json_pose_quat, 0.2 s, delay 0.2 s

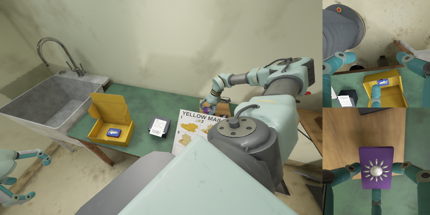R 251 -651 73, 0 1 -100, 2 100 1, 54, tips 0 -37 146, 32 19 146, -27 16 145. L 387 193 303, 0 0 -100, 57 82 0, 80, tips 0 48 147, 41 -24 146, -41 -24 147. Base. Head -42 49. Camera 82 -54 691, 49 -44 -75, -67 -75 0
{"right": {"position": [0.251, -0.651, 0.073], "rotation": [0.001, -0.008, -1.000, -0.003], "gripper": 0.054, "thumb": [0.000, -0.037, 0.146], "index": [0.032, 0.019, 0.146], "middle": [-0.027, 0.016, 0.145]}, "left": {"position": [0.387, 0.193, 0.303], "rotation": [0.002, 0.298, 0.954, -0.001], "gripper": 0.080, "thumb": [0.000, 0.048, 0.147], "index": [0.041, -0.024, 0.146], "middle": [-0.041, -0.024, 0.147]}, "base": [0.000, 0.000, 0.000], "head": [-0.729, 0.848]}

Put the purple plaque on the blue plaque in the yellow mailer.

{"right": {"position": [0.358, -0.561, 0.101], "rotation": [0.002, 0.020, -1.000, -0.004], "gripper": 0.040, "thumb": [0.000, -0.021, 0.141], "index": [0.016, 0.002, 0.139], "middle": [-0.016, 0.008, 0.141]}, "left": {"position": [0.388, 0.193, 0.303]}, "head": [-0.728, 0.848]}
